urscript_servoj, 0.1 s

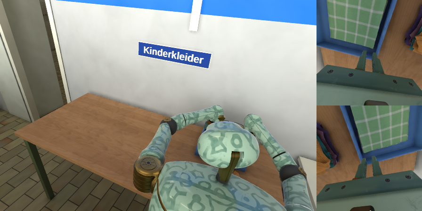R joints 90 13 -59 68 111 -133 5, 637 -107 942, 12 0 -99, 99 -1 12, 17. L joints 100 13 -78 64 117 -117 -1, 635 78 939, 11 0 -99, -99 1 -11, 17. Torso joints 233. Base. Camera -303 56 1665, 80 32 -51, 41 -91 6
servoj([1.5792, 0.2320, -1.0358, 1.1802, 1.9366, -2.3258, 0.0868]) # right
rq_move(216) # right
servoj([1.7457, 0.2198, -1.3555, 1.1253, 2.0376, -2.0428, -0.0127]) # left
rq_move(215) # left
set_torso([0.233])
set_base([0.000, 0.000, 0.0000])

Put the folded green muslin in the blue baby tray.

servoj([1.6085, 0.2405, -1.0407, 1.2031, 1.9591, -2.3403, 0.1088]) # right
servoj([1.7760, 0.2291, -1.3528, 1.1498, 2.0520, -2.0584, 0.0099]) # left
set_base([0.000, 0.000, -0.0001])
